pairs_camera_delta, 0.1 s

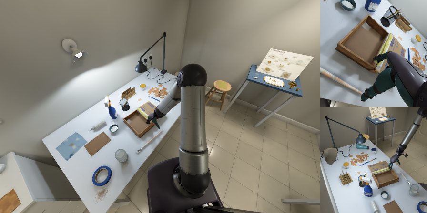R -51 144 878, 15 75 65, -70 -38 60, 96, tips 15 -13 123, 24 105 124, 6 108 125, -10 40 66, -21 39 59. Base. Camera 849, 0 -65 -76

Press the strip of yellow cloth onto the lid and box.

position x=+3 y=+11 z=+10 rotation rx=-0.2 ry=+0.1 rz=-0.1 thumb thumb_x=+0 thumb_y=+0 thumb_z=+0 index index_x=+0 index_y=+0 index_z=+0 middle middle_x=+0 middle_y=-2 middle_z=+0 ring ring_x=+0 ring_y=+0 ring_z=+0 little little_x=+0 little_y=+0 little_z=+0 | base forward=+0 left=+0 turn_left=+0.0
